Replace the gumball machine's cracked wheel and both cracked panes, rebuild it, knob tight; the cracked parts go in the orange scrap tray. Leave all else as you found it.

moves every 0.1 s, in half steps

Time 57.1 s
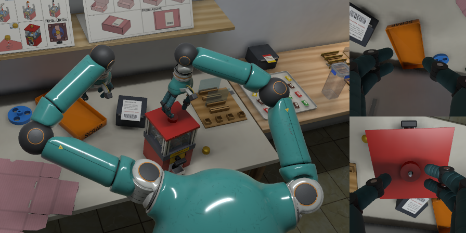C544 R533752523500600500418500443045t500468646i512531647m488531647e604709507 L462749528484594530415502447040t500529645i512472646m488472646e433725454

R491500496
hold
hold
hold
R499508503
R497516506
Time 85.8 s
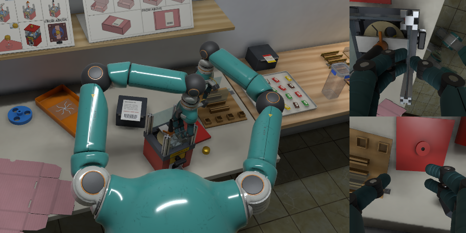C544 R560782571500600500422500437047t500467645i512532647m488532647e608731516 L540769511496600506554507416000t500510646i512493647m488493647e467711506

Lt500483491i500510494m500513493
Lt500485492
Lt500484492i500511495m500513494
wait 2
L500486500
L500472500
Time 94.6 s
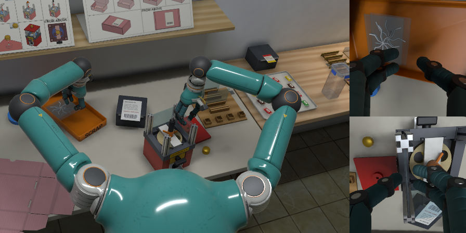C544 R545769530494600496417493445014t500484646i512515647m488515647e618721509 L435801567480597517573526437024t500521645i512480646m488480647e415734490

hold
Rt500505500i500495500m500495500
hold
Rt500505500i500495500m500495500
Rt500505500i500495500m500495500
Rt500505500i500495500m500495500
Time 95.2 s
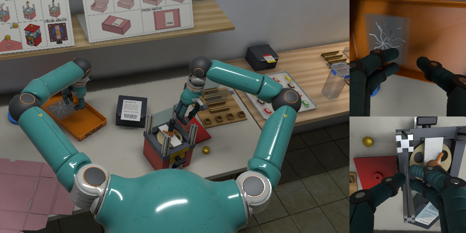C544 R545769530494600496417493445003t500489646i512510647m488510647e618720509 L435801567480597517573526437024t500521645i512480646m488480647e415734490

Rt500505500i500495500m500495500
Rt500503499i500498499m500498499
Rt500508496i500494497m500494497
Rt500514492i500490494m500490494
Rt500516491i500488494m500488494
Rt500516492i500488495m500487495
R500496500i500488495m500487495 L503498498500502500500t500504500i500497500m500496500
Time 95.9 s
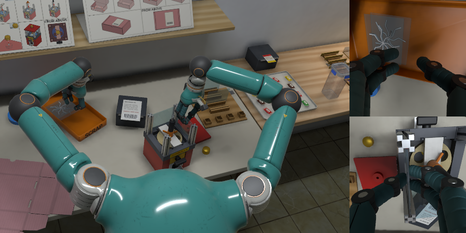C544 R545769530494600496417493445000t500493645i512507646m488507646e618720509 L436801567480597517573526437024t500521645i512480646m488480647e415734490

R500484500 L512494493498506501500
R500468500 L527486487497514499500t500503500i500497500
R499450498 L545476477496524500500
R499436498 L557468471494532501500
R500432500e490468490 L562464468494534501500e506474494
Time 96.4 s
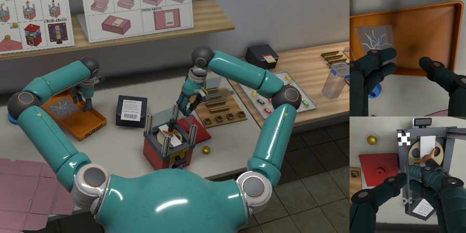C544 R545759530494600496417493445000t500492645i512507646m488507647e616717508 L445796562483597517561524424030t500524645i512477646m488477647e415732489

R500434500e487468489 L563464469496534500500e505476497
R500434500e485472490 L564464467493536499500e505482502
R512440505e492478490 L562464468493536499500
R538454518e512488489 L565462468493536499500
R564474533e532500487 L565462468493536499500
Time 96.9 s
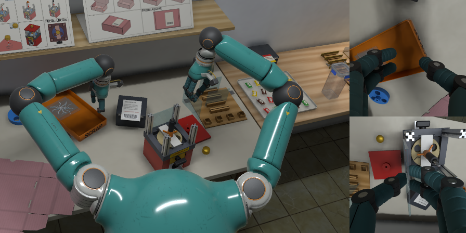C544 R550742532494600496417493445000t500492645i512507646m488507647e615710505 L464785553489598517528519406031t500524645i512477646m488477647e417726489

R582498544e546508484 L566462470494534501500
R591518548e552506478 L563462469494534501500
R591524548e550510479 L563460469493536499500
R587524545e544520485 L561460470493536499500
R582526544e535522489 L563462469494534501500
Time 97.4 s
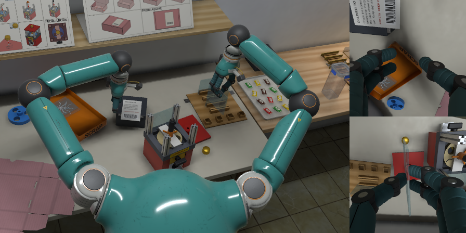C544 R574747545494600496417493445000t500492645i512507646m488507647e628713501 L481774544494599514495514401031t500524645i512477646m488477647e423721492

R569524537e529520491 L563462469494534501500
R548516524e518512495 L563462469493534499500
R526508513e510508497 L563462469495534498500
R510502506e503502498 L561462470496536500500
Re501498497 L563464469494536501500
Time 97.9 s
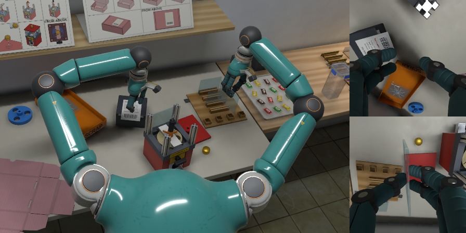C544 R584750550494600496417493445000t500492645i512507646m488507647e633716499 L499763535497599510463509408031t500524645i512477646m488477647e432716496

L565464468493534499500
L565466468493534499500
L565468468494536501500
L568474469494536501500
L569478468495534498500e555484513
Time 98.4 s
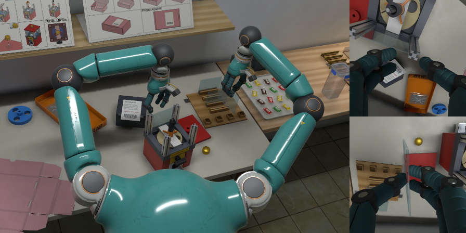C544 R583750550494600496417493445000t500492645i512507646m488507647e632716499 L517755526499600504434503425031t500524645i512477646m488477647e446712501

L571482467495534498500
L568488467494534501500
L562494472496530500500
L546498479497522499500
L525498488497514499500
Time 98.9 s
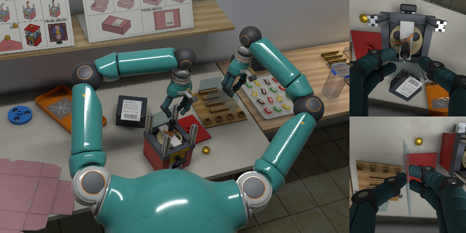C544 R584750550494600496417493445000t500492645i512507646m488507647e632716499 L533753519500600500417500445031t500524645i512477646m488477647e460710504

L510500494
hold
hold
hold
L496508505
L492520511
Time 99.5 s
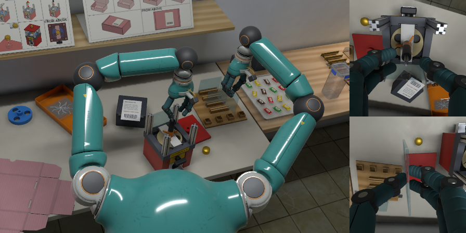C544 R583750550494600496417493445000t500492645i512507646m488507647e633716499 L533753519500600500416500446031t500524645i512477646m488477647e461711505

L487538518
L485552522e484522509
L491562517e487524510
Rm500487493 L497562506
L498550501
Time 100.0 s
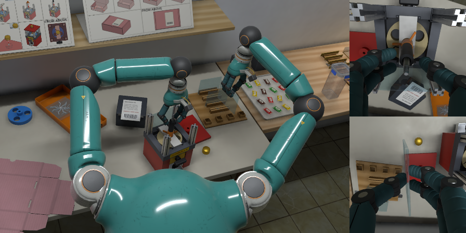C544 R583750550494600496417493445000t500492645i512507646m488507647e633716499 L531767523500600500416500446031t500524645i512477646m488477647e458717507

L498536501
L500524500
L500518500
R500500500 L500510500
hold
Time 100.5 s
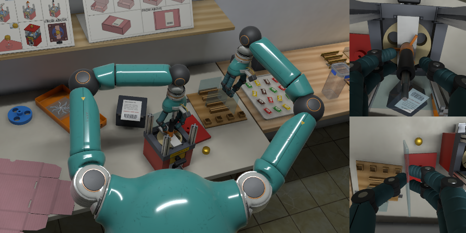C544 R583750550494600496417493445000t500492645i512507646m488507646e633716499 L531774523500600500416500446031t500524645i512477646m488477647e457721508

hold
hold
Lt500495500i500505500m500506500
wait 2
Lt500495500i500505500m500506499
Lt500495500i500505500m500506500
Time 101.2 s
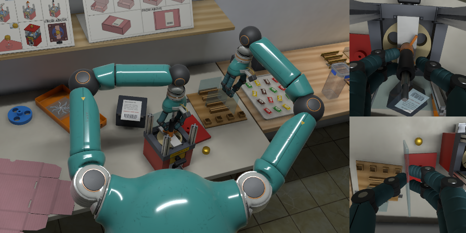C544 R583750550494600496417493445000t500492645i512507646m488507646e633716499 L531774523500600500416500446020t500519645i512482646m488482647e457721508

Li500505500
Lt500495500i500505500m500505500
Lt500501500i500500499m500506500
Li500499500m500506500
Lt500501500m500506500
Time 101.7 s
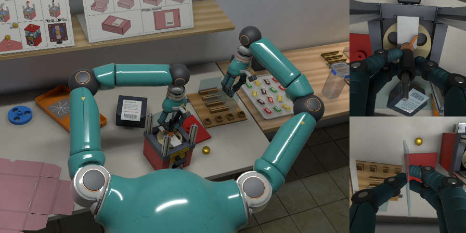C544 R583750550494600496417493445000t500492645i512507646m488507646e633716499 L531774523500600500416500446013t500517646i512485647m488488647e457721508

Lm500507499
Lt500496499i500503499m500504498
Lt500493497i500505498m500505497
Lt500490496i500508497m500507496
Lt500492497
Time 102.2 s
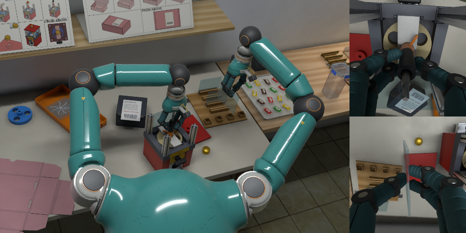C544 R583750550494600496417493445000t500492645i512507646m488507646e633716499 L531774523500600500416500446009t500515645i512484646m488492647e457721509

Lt500494498i500506498m500506497
Lm500505498
hold
Lt500493497i500507497m500506497
L501494497t500491497i500509497m500507497
L501486497
L501476497
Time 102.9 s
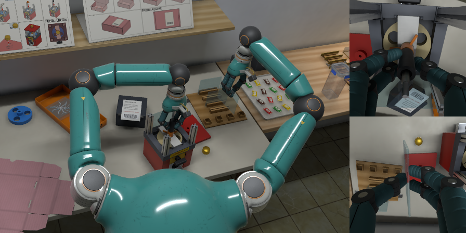C544 R583750550494600496417493445000t500492645i512507646m488507646e633716499 L531773523500600500416500446008t500514645i512485646m488493646e457720508

L502468499m500507497
L502458499
L501444497
L499436498e508466486
L501432497e509462483
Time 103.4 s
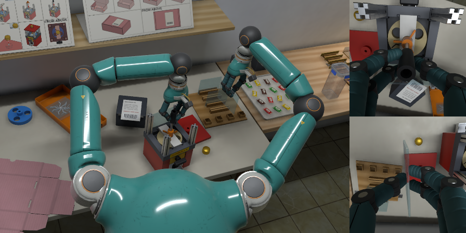C544 R583750550494600496417493445000t500492645i512507646m488507646e633716499 L531760523500600500416500446008t500514645i512485646m488493646e458714506

L493436495
L478444494t500494498i500507498m500503499
L450468489
L423500481
L407528476
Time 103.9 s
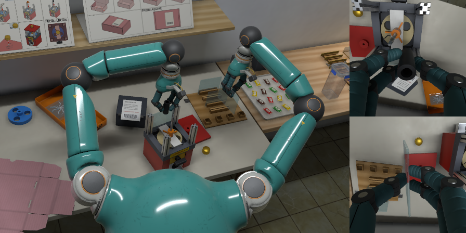C544 R584750550494600496417493445000t500492645i512507646m488507646e633716499 L521750520500600500416500446008t500514645i512484646m488493646e450710502

L407544476e405524473
L416558480t500492496i500508497m500504498e413528471
L422570484t500493497m500504499e422536470
L429576487t500494498i500507498m500503499e428538469
L432580490
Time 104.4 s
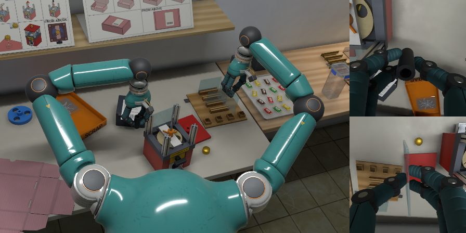C544 R583750550494600496417493445000t500492645i512507646m488507646e633716499 L498766515500600500416501446008t500514645i512484646m488493646e426719494

L435582490t500494498
L438584491
L441584492
L441586492
L441586492
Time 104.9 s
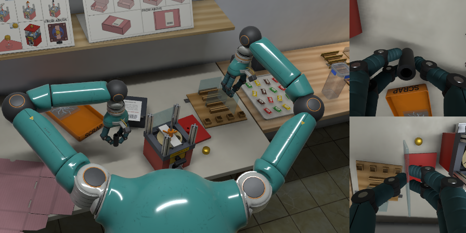C544 R583750550494600496417493445000t500492645i512507646m488507646e633716499 L481790512500600500416500446008t500514645i512484647m488493646e411730484

L441586492
L446584493e467524461
L459578496e478518473
L476564497
L490550499
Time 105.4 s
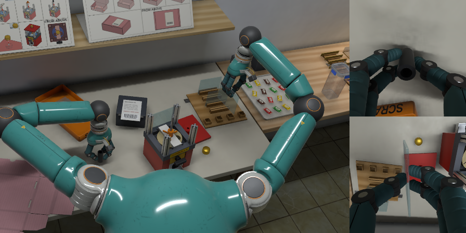C544 R583750550494600496417493445000t500492645i512507646m488507646e633716499 L468811511501600500416500446008t500514645i512485647m488493646e403737475

L497534499
L500522500
L500512500
L500506500
Lt500493497i500508497
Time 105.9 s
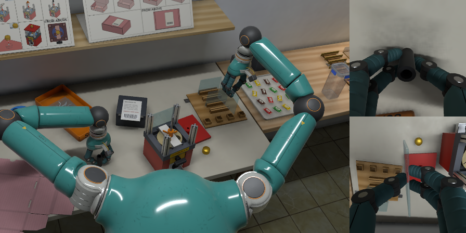C544 R583750549494600496417493445000t500492645i512507646m488507646e633716499 L468816511501600500416501446008t500514645i512485646m488493646e403739476

Lt500492497i500509497m500504499
Lt500491496i500510496m500505498
Lt500495498i500505498m500502499
L500506500t500500501i500500501m500499500
Lt500502500i500498500m500498500
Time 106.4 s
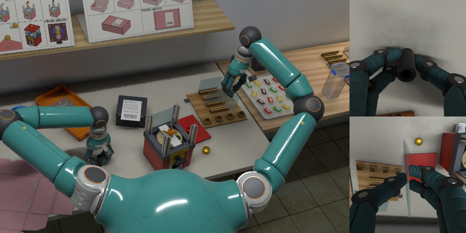C544 R583750549494600496417493445000t500492645i512507646m488507646e633716499 L468817511501600500416501446009t500515645i512484646m488493646e403740476

Lt500503500i500497500m500496500
Lt500504500i500496500m500495500
Lt500509500i500492500m500486500
Lm500485500
Li500496500
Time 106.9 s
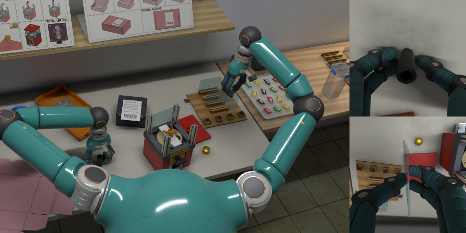C544 R583750550494600496417493445000t500492645i512507646m488507646e633716499 L468817511501600500416501446028t500523645i512476646m488480646e404740476

L500490500
L500478500
L500460500
L502444499
L513426499
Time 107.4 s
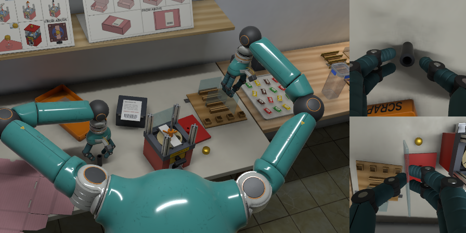C544 R583750550494600496417493445000t500492645i512507646m488507646e633716499 L468807511500600500416501446032t500525645i512476646m488476646e403737475

L528414501
L541410500e525466525
L553414500e533464534
L560416501e542466543
L564418499e548466544
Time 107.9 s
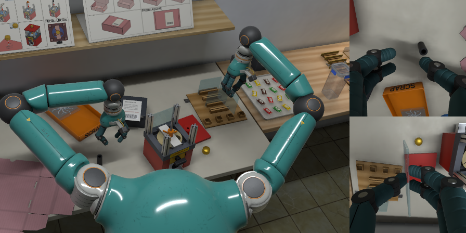C544 R583750550494600496417493445000t500492645i512507646m488507646e633716499 L482783511500600500416500446032t500525645i512476646m488476646e410728482

L566422500
L567424501
L574428505
L578432505
L582438507
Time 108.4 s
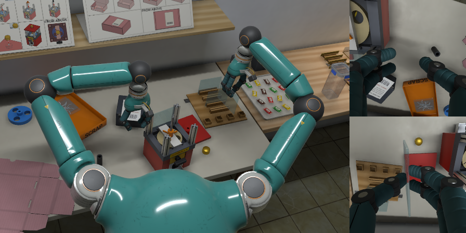C544 R583750550495600496417493445000t500492645i512507646m488507646e633716499 L502763512500600500416500446032t500525645i512476646m488476646e427718494

L585446510e583462534
L591456516e587464529
L593464519
L590476521
L582488523
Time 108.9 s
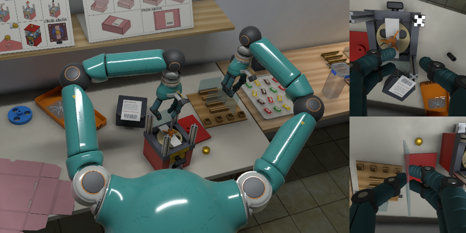C544 R583750550495600496417493445000t500492645i512507646m488507646e633716499 L526753516500600500416500446032t500525645i512476646m488476646e452710503

L562494521
Rm500488495 L539498513
L517498506
hold
L500500500
hold
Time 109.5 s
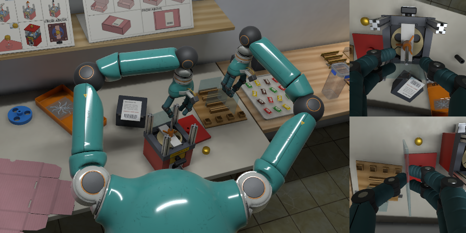C544 R583750550494600496417493445000t500492645i512507646m488507647e633716499 L534752519500600500416500446032t500525645i512476646m488476646e462710505

hold
L497508504
L493518508
L488534516e487514505
L484550520e483520507
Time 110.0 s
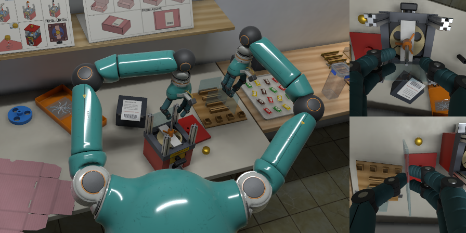C544 R583750550494600496417493445000t500492645i512507646m488507647e633716499 L532758521500600500416500446032t500525645i512476646m488476646e460712505

L488562516e483530511
L495566507e491530512
L499566503
L498566501
L500552500
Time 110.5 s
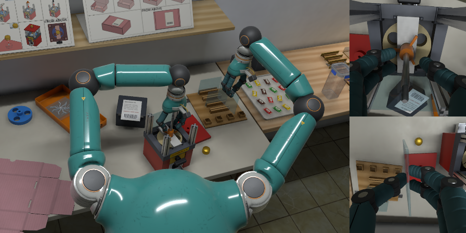C544 R583750550494600496417493445000t500492645i512507646m488507647e633716499 L531776523500600500416500446032t500525645i512476646m488476646e457720508

L500538500
L500526500
L500518500
L500510500
hold
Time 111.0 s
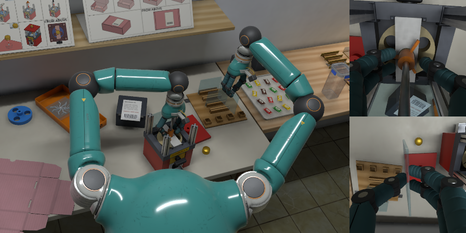C544 R583750550494600496417493445000t500492645i512507646m488507647e633716499 L531781523500600500416500446032t500525645i512476646m488476646e457724510

hold
Lt500499500i500502500m500501500
L500500500t500496500i500504500m500503500
Li500504500
Lt500496500i500504500m500503500
Lt500496500i500504500m500503500
Lt500496501i500504501m500503501
